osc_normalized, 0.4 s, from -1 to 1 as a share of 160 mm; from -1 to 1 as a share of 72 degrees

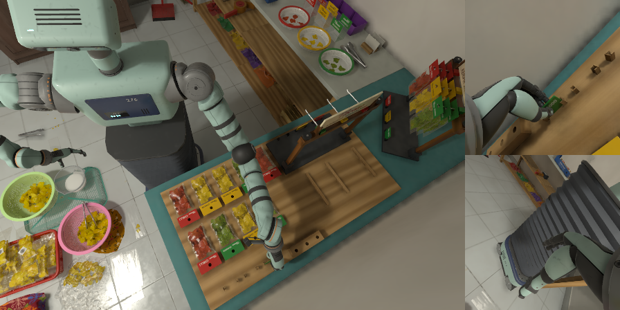R 63 -379 742, 1 0 -100, -50 87 -1, 81, tips 13 -10 103, 18 89 104, 3 90 105. L 618 419 827, 0 0 -100, -94 -33 0, 8, tips 13 -30 105, 18 -50 105, 3 -50 106. Base. Camera 580 240 1749, -39 10 -91, 16 99 4

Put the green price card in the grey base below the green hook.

[0.000, 0.000, 0.000, 0.000, 0.000, 0.000, -1.00, 0.000, 0.000, 0.000, 0.000, 0.000, 0.000, 0.000, 0.000, 0.000, 0.000, 0.000, 0.000, 0.000, 0.000, 0.000, 1.00, 0.001, -0.018, -0.002, 0.000, 0.032, 0.001, -0.001, 0.023, 0.002, 0.000, 0.000, 0.000]
